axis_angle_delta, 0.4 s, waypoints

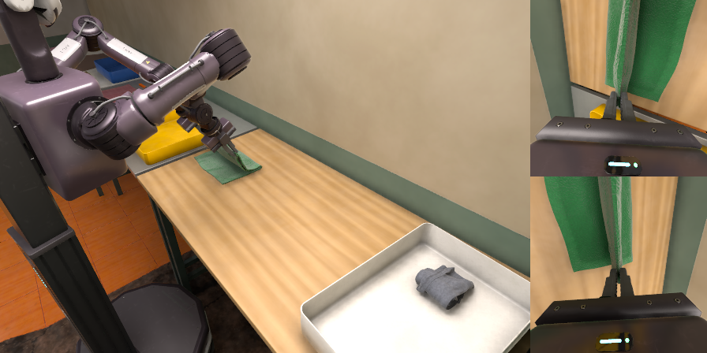R 492 -143 111, 47 -11 -87, 85 -20 49, 6. L 543 49 111, 47 -12 -87, -85 21 -49, 7. Base. Camera -219 -917 708, 62 55 -57, 63 -78 -6

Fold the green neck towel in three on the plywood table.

right position: -4.1 0.9 -6.4; rotation: -0.24 -0.97 -0.01 8.6; gripper: 2.1
left position: -3.9 0.9 -6.4; rotation: -0.20 -0.98 0.00 8.7; gripper: 0.7
base: 0.0 0.0 0.0
